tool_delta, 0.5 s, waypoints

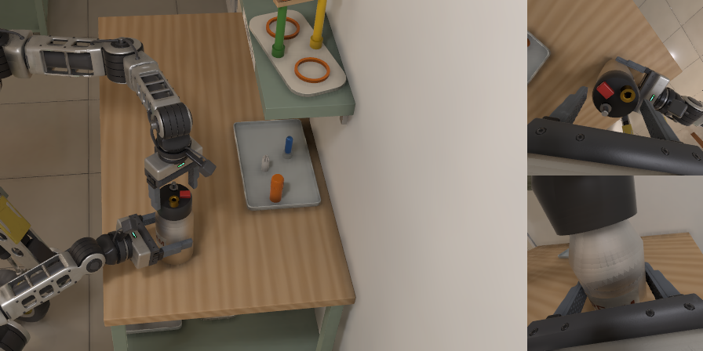R -95 1396 1082, 84 17 51, 52 0 -85, 81. L -98 1271 1080, 0 100 0, -75 0 -66, 85. Camera 1475, 5 74 67, 100 -7 0

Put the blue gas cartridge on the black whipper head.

R500500500500499500490 L447444470505511486500
